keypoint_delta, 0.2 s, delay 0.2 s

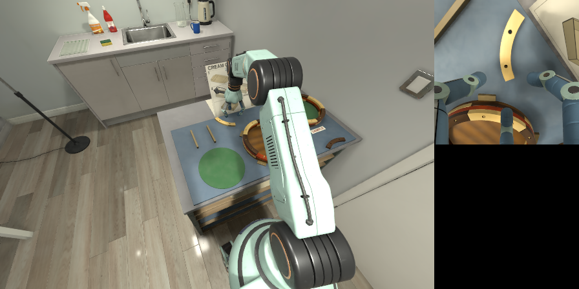R 81 583 663, -1 100 -1, 76 1 65, 60, tips 0 -38 147, 33 19 147, -33 19 146. Base. Head -22 53. Camera 696, 0 80 60, 100 0 0

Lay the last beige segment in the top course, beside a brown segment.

R468552517525499477476499525t500500500i500500500m500500500 B500500500
